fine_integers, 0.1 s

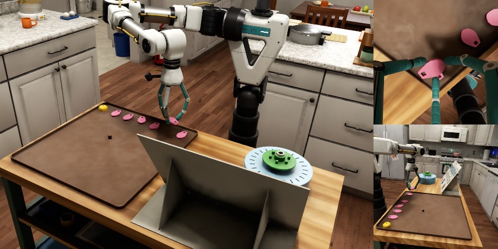R 404 -199 87, 0 1 -100, -99 -14 -1, 38, tips 0 -26 199, 22 12 198, -22 13 199. Base. Camera 1444 299 728, -80 -33 -50, -41 91 5
40392,-19871,8656,-23668,20497,51,3831,0,-2581,19882,2206,1205,19830,-2237,1269,19923,0,0,0

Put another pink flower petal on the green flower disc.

38195,-26467,7134,-22537,21872,-40,3783,0,-2537,19866,2195,1132,19864,-2218,1267,19912,-2,-1,0
